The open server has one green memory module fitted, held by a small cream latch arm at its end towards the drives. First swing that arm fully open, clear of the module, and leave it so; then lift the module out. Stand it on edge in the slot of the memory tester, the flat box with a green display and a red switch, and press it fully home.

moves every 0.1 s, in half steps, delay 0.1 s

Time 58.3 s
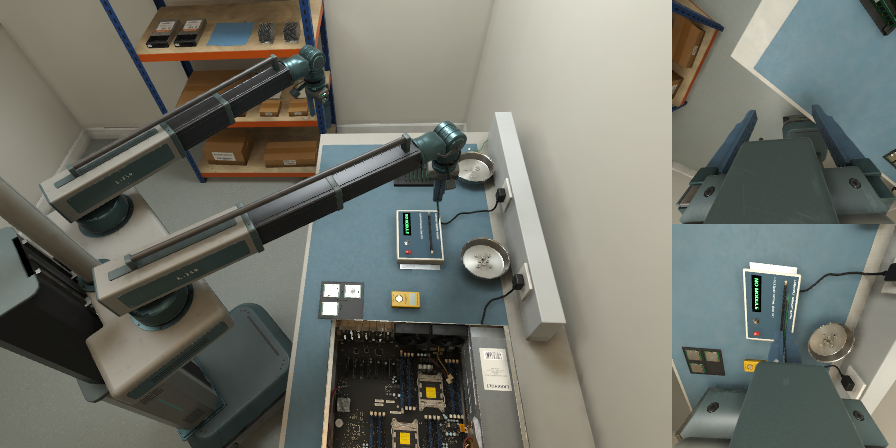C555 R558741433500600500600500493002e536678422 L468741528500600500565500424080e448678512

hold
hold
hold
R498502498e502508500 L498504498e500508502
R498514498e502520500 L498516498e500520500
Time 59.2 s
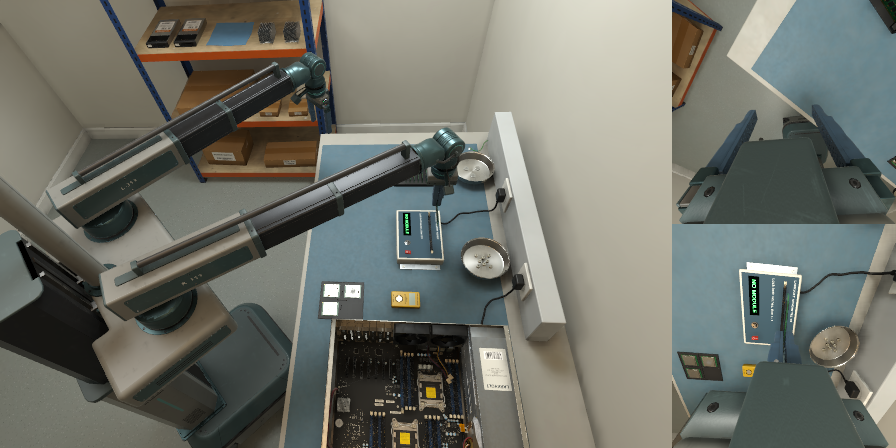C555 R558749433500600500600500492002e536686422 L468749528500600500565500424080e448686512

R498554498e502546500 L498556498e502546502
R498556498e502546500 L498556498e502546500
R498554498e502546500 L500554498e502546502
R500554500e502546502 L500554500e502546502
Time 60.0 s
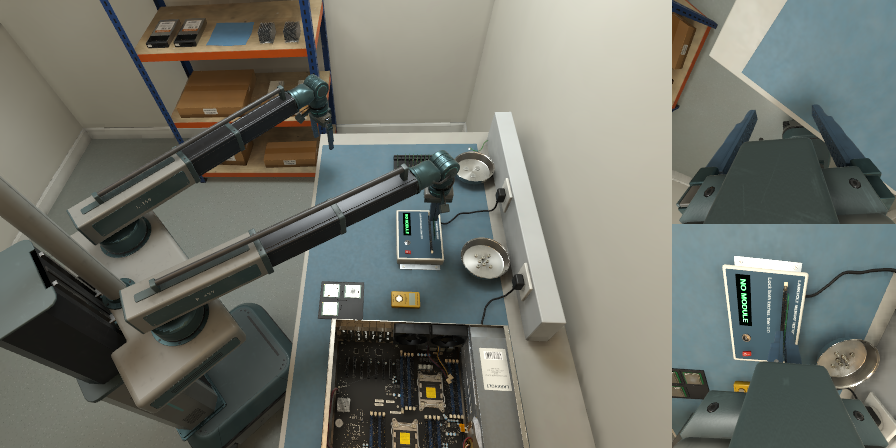C555 R558769433500600500600500492002e536706422 L468769528500600500565500424080e448706512

R498544498e502546500 L498544500e500546502
R498530500e502534500 L498530500e502534502
L500512500
hold
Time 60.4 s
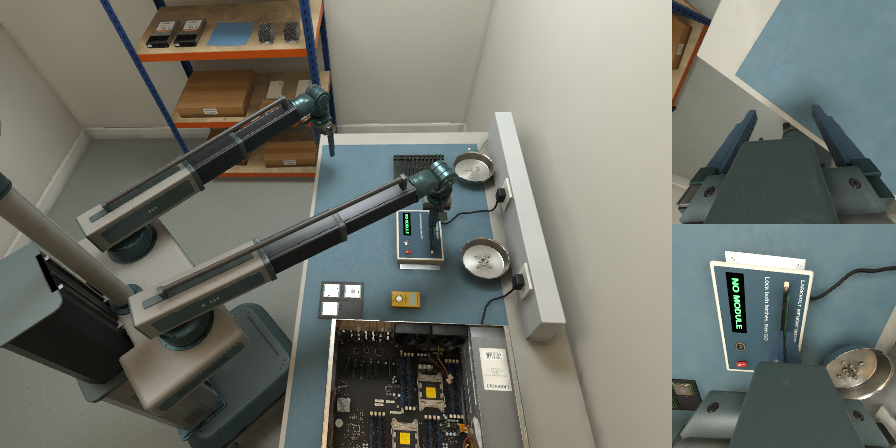C555 R558777433500600500600500492002e536713422 L468777528500600500565500424080e448713512

R498494498 L498494498
hold
hold
R497496496500498500500
R495496495
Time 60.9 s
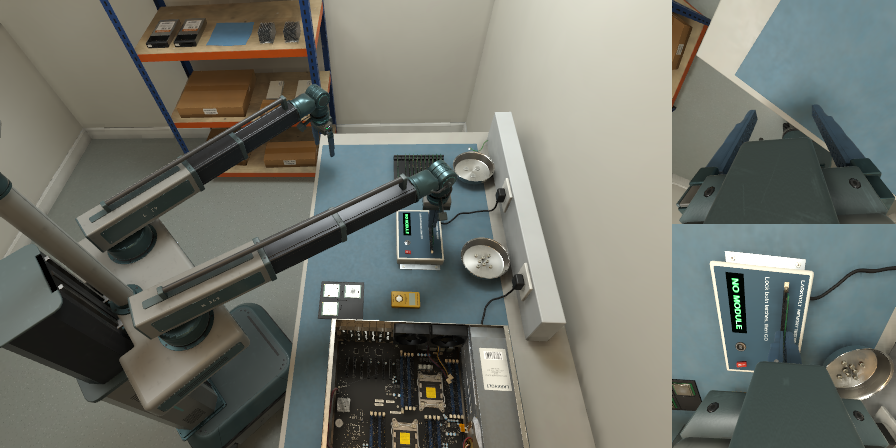C555 R558776433500600500600500492002e536713422 L468776528500600500565500424080e448713512

hold
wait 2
R498496498
R498496498500502500500
hold
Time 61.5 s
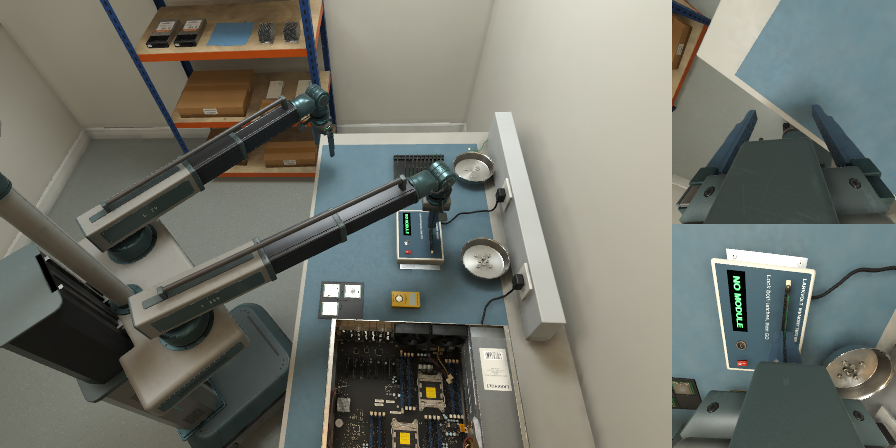C555 R558776433500600500600500493002e535713422 L468776528500600500565500424080e448713512

hold
R498496500
R498502500e500506500 L500502498e502506500
R498510500e500516500 L500510498e502516500
R498514498e500518500 L498514500e500518502
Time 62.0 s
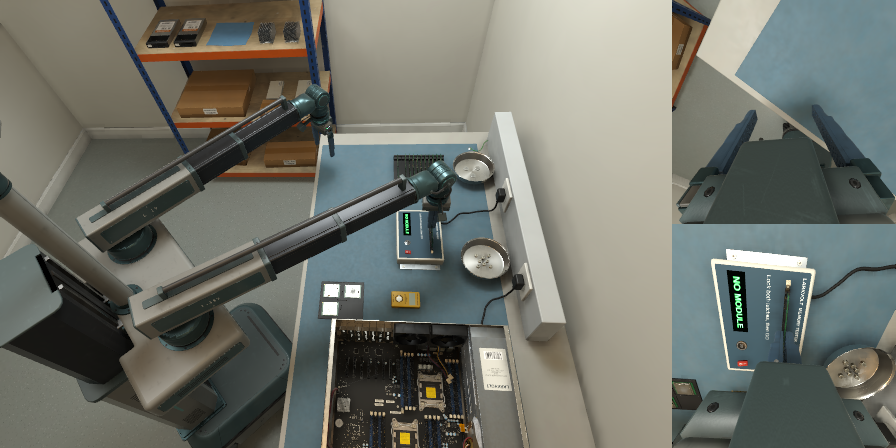C555 R558777433500600500600500492002e535715422 L468777528500600500565500424080e448715512

L498506500
hold
hold
hold
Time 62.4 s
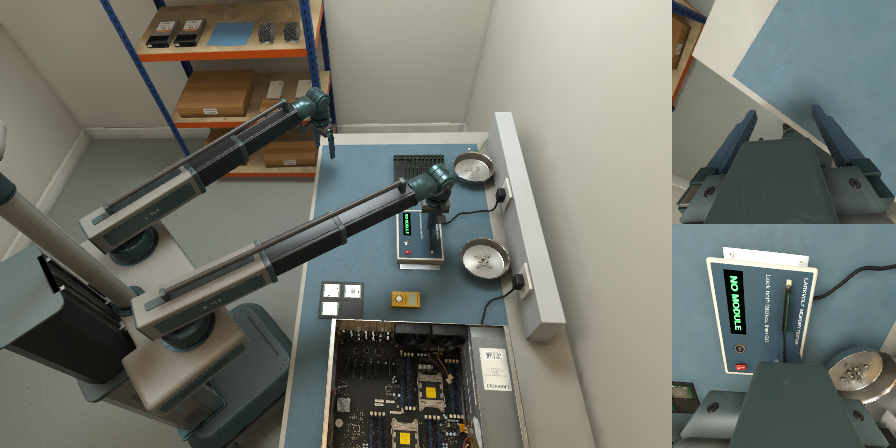C555 R558779432500600500600500492002e535716422 L468779528500600500565500424080e448716512

hold
R500496500
R502496500
R502496500
hold
R500496500
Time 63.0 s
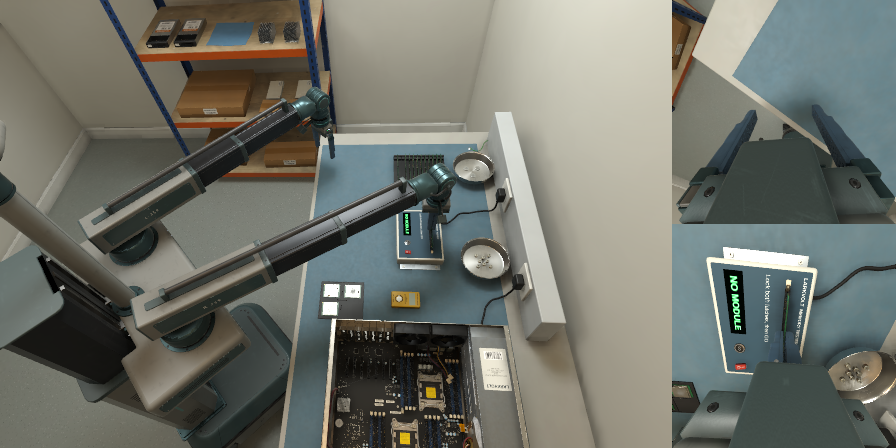C555 R558779433499600499600501492002e536716422 L468779528500600500565500424080e448716512

R498496500
hold
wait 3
R498498498 L498498498
R498504498e500508500 L498504498e500508500
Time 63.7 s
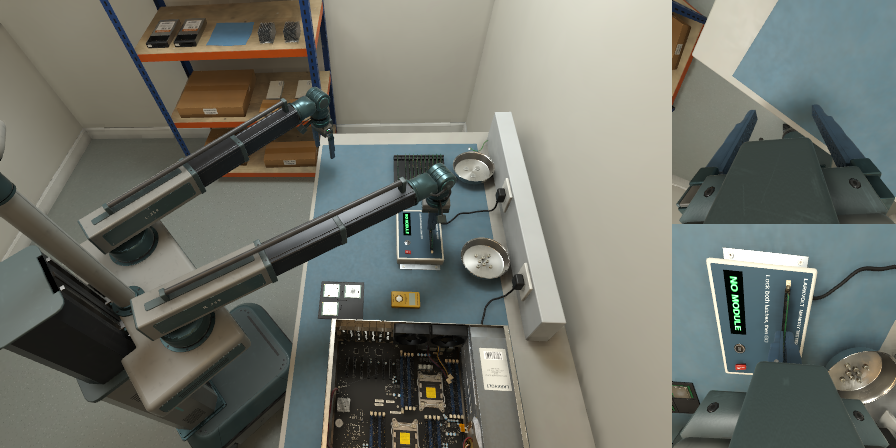C555 R558779433500600500600500492002e535716422 L468779528500600500565500424080e448716512

R498508498e500514500 L498508500e500514502
R498506500e502510500 L500506500e500510502
hold
hold
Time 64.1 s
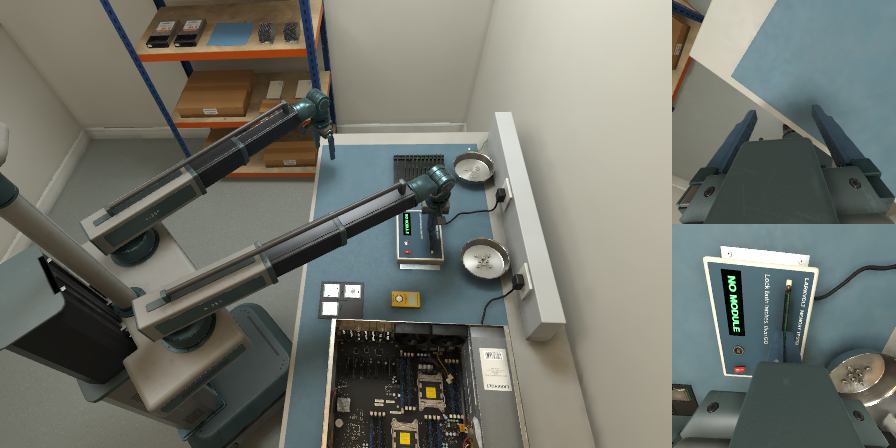C555 R558781433500600500600500492002e535718422 L468781528500600500565500424080e449718512

hold
R498498500 L498498500
R498502500 L498504500
R498506500 L498508500
R498508500
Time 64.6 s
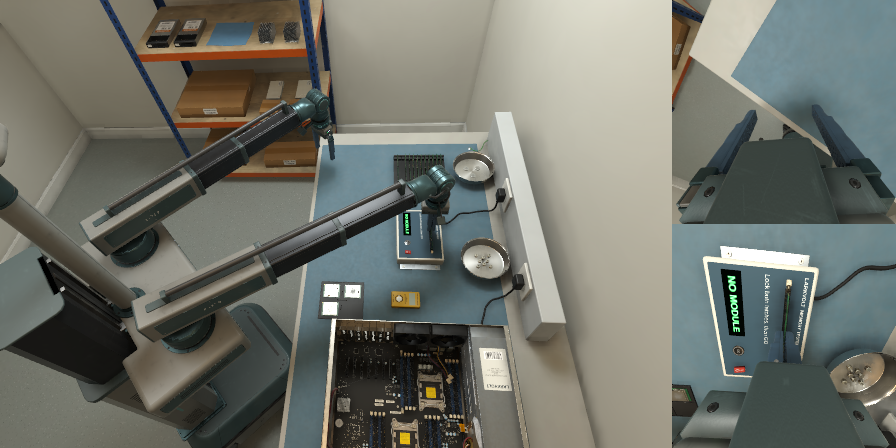C555 R558781432501600500600499492003e535719422 L467781528500600500565500424080e449719512

hold
hold
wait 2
R498500500 L502498500
R498498500
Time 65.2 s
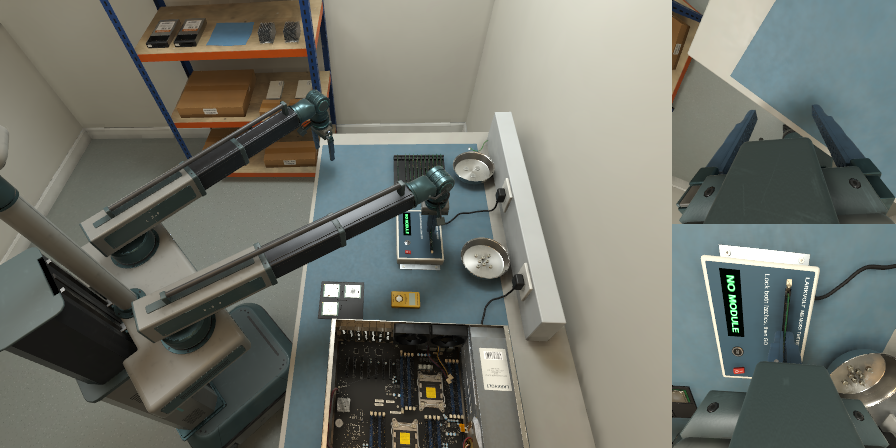C555 R558782432501600500600499492002e535719422 L468782528500600500565500424080e449719512

hold
hold
R501498504
R503498506
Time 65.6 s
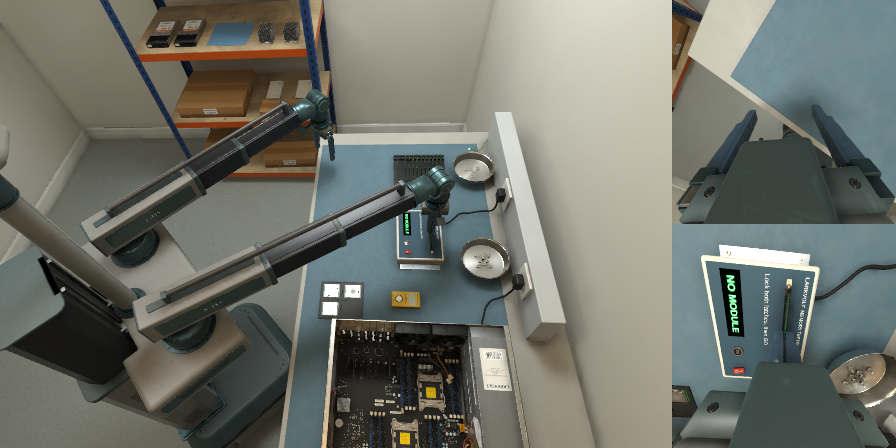C555 R558782432500600500600500492002e535719422 L468782528500600500565500424080e449719512

R503498508
R502498510
R499494508
R497494509 L498494498
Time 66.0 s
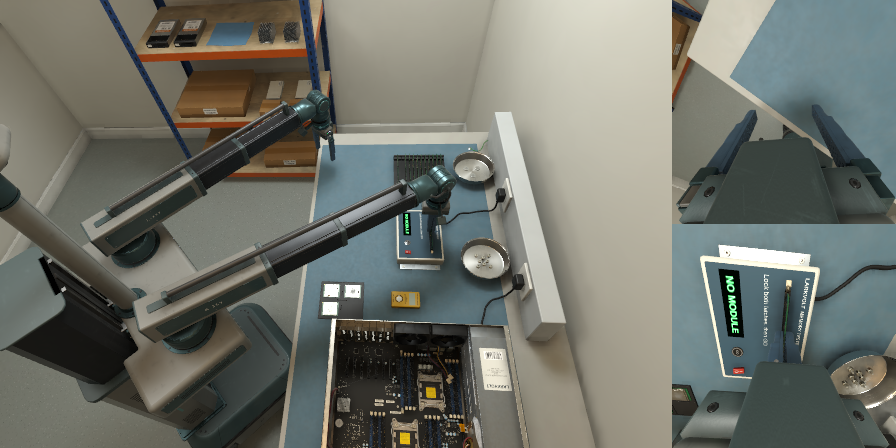C555 R558782433499600498600501492002e536719423 L468782528500600500565500424080e449719512

R497494505
R498494500
hold
R498496500
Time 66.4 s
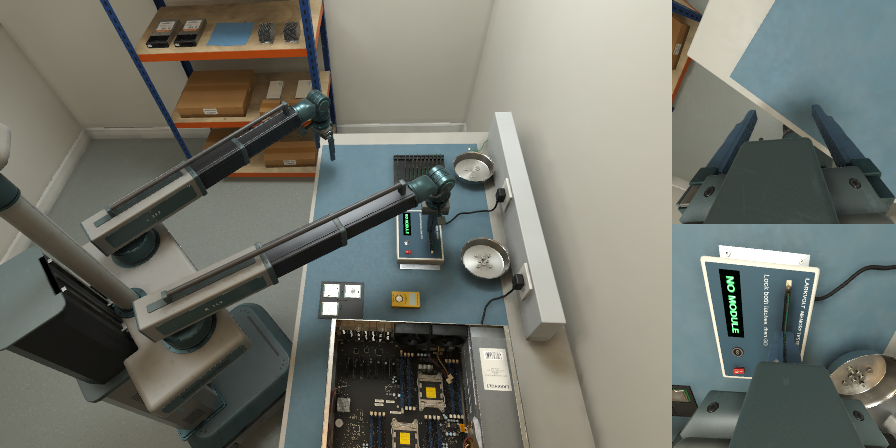C555 R558782433500600499600500492002e535719422 L468782528500600500565500424080e448719512

R498496500
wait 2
R498498500 L498498500
hold
L498498500
hold
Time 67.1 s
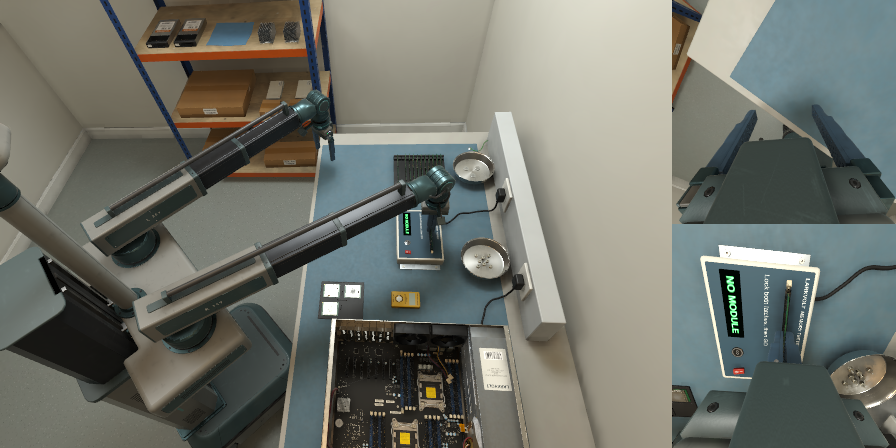C555 R558782433500600499600500492002e535719423 L468782528500600500565500424080e448719512

hold
R498498500 L500500498
R498502500 L500502498
R500504500 L500504500
R500504500 L500504500
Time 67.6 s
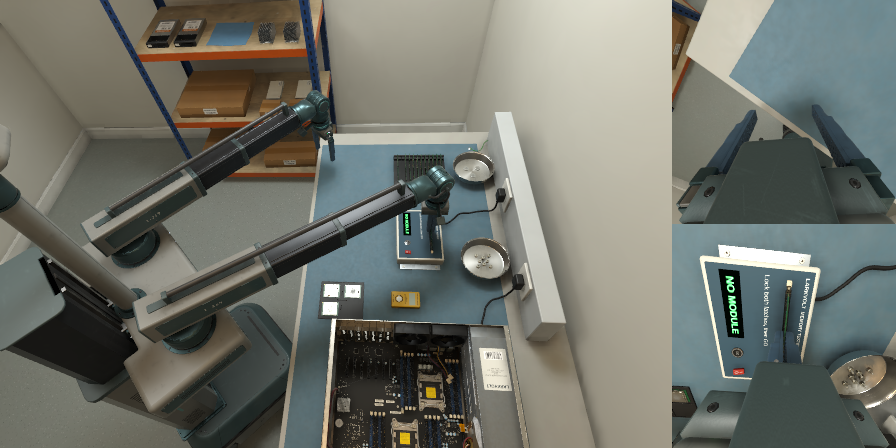C555 R558782433500600499600500492002e535720423 L468782528500600500565500424080e449720512

hold
hold
R498502500502500500528
hold
hold
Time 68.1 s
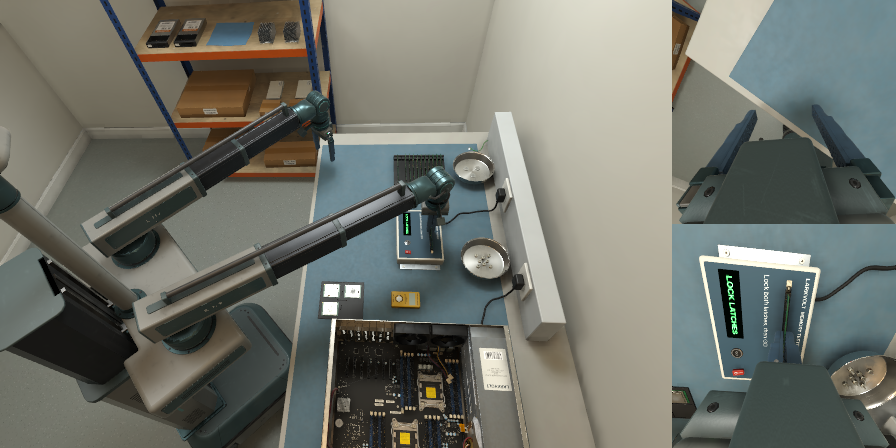C555 R558783433501600500600499492002e535720422 L468783528500600500565500424080e449720512

hold
hold
hold
hold
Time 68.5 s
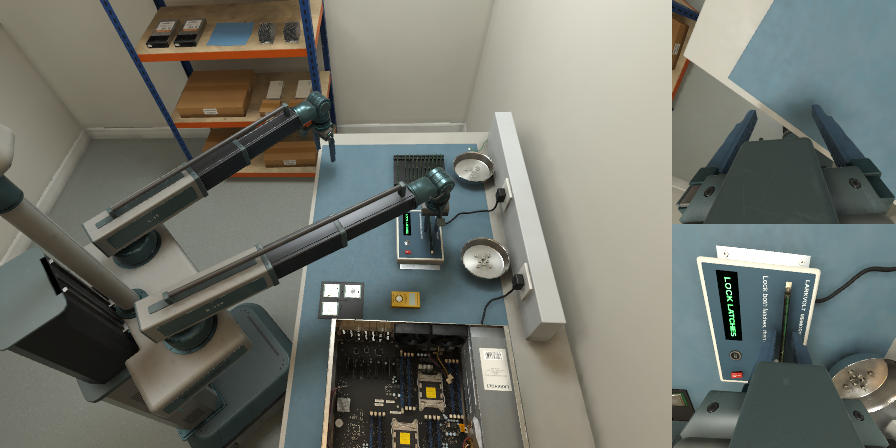C555 R558784433500600500600500492030e535720422 L468784528500600500565500424080e449720512

hold
hold
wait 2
R500490498 L498490500
R500478498e504482501 L498478500e500482502
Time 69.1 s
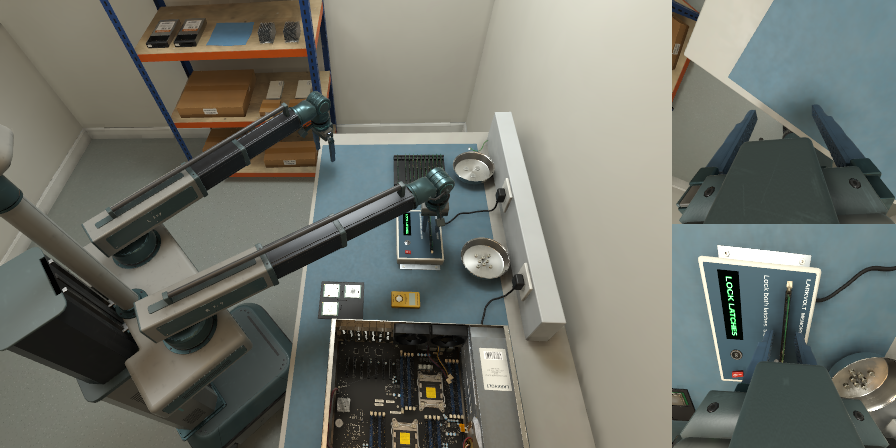C555 R558783433500600500600500492030e535720422 L468783528500600500565500424080e448720512

R498460498e502466502 L498462500e500466502
R498446498e502456502 L498446498e502456500
R498436500e502452502 L498436498e502452500
R500436500e502454502 L500436498e502454500
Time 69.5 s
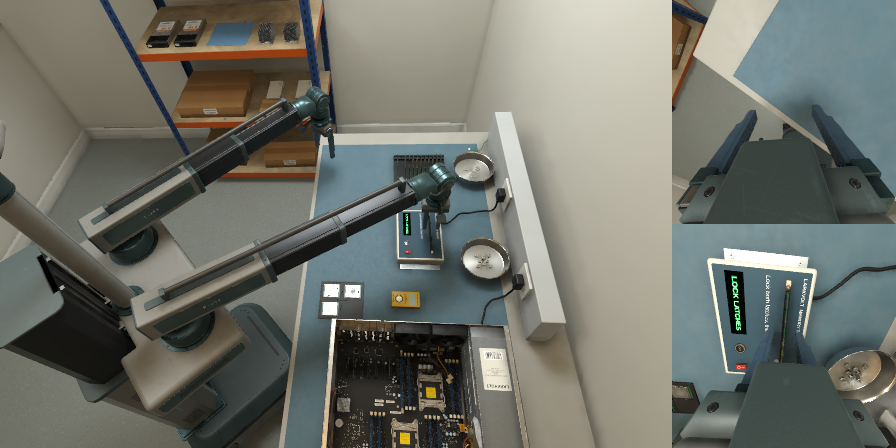C555 R558776433500600500600500492030e535712422 L468776528500600500565500424080e448712512

R498438500e502454502 L500438500e502454502
R498436498e502454502 L500438500e500454502
R498442498e502454502 L498442500e500454502
R498454498e504460501 L498456498e500460500
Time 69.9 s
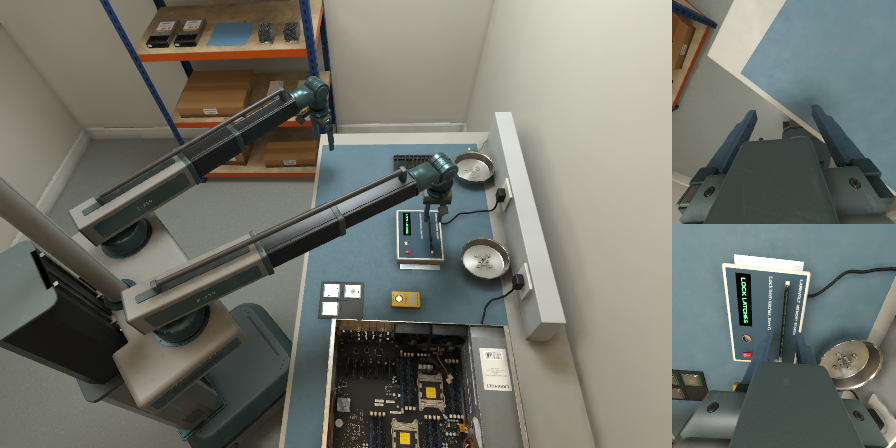C555 R558766433500600500600500492030e535702422 L468766528500600500565500424080e449702512

L498474498
hold
hold
R500498500
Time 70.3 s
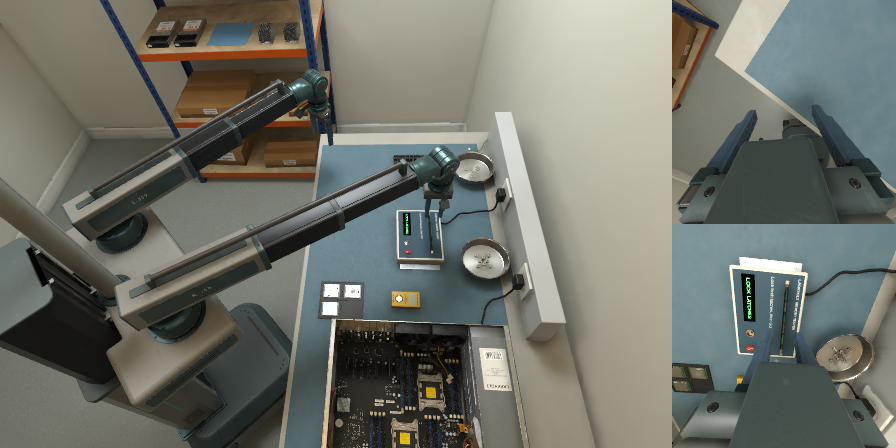C555 R558762433500600500600500492030e535699422 L468762528500600500565500424080e448699512

hold
hold
hold
hold
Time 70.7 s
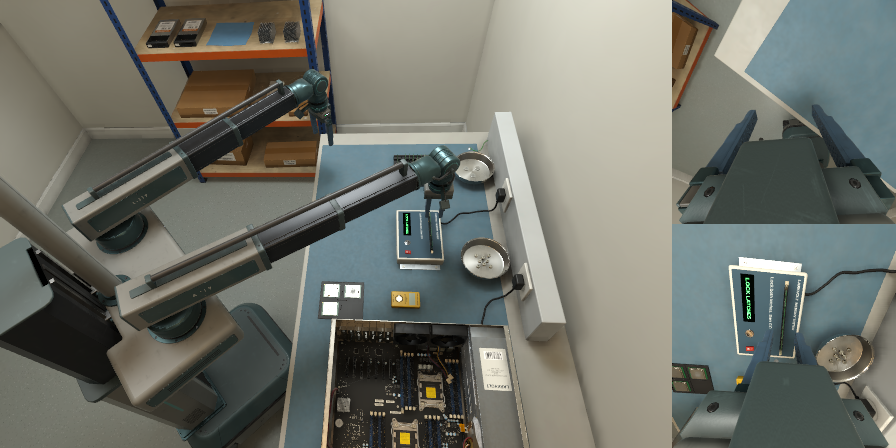C555 R558762433500600500600500492030e535699422 L468762528500600500565500424080e448699512

hold
hold
hold
hold
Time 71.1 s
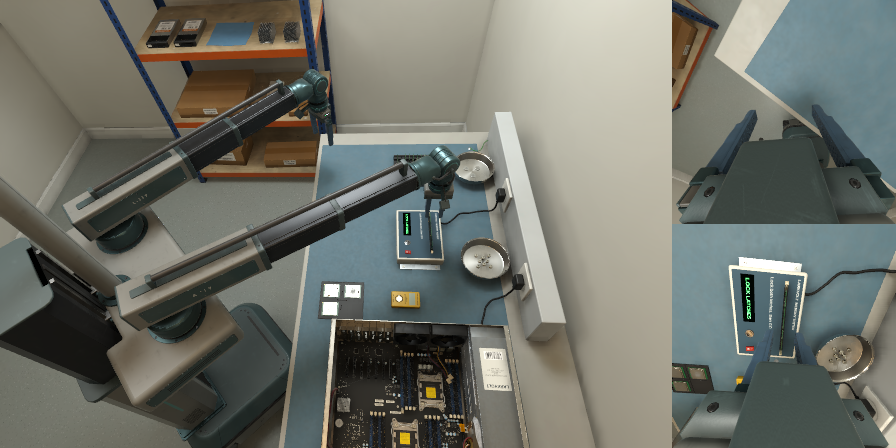C555 R558762433500600500600500492030e535699422 L468762528500600500565500424080e448699512

done
